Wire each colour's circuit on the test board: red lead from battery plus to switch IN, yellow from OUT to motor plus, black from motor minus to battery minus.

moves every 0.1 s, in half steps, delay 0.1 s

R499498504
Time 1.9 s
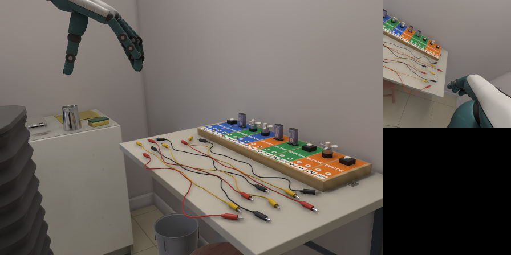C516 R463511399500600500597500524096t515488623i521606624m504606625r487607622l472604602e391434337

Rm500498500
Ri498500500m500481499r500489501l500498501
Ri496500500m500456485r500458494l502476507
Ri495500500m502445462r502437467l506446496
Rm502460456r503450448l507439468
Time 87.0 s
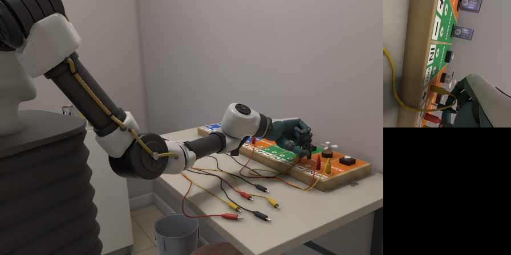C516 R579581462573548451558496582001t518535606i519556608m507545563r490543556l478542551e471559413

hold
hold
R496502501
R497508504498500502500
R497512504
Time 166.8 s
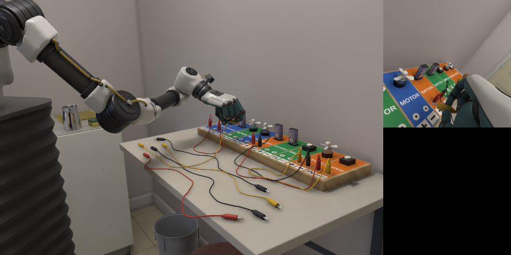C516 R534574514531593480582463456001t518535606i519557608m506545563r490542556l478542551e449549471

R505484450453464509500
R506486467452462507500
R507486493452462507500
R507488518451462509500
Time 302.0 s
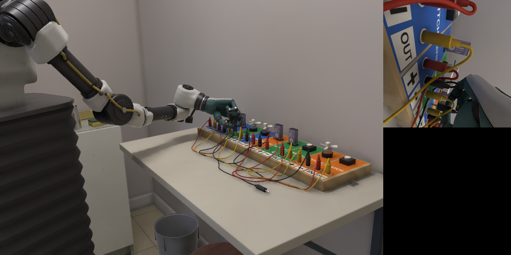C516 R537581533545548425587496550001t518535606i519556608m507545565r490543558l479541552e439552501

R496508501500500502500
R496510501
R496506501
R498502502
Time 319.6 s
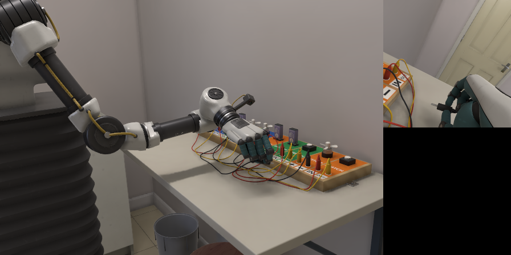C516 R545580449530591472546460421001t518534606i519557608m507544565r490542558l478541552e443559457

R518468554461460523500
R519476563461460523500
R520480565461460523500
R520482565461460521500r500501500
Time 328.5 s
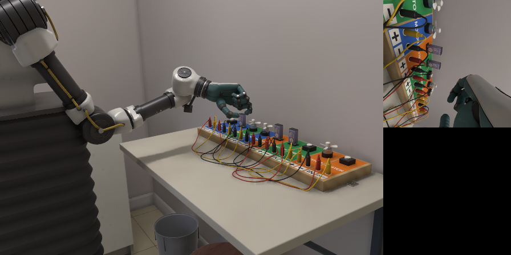C516 R538562495546548425587496550012t517528607i517566608m506543574r490540566l479539559e428560486

done
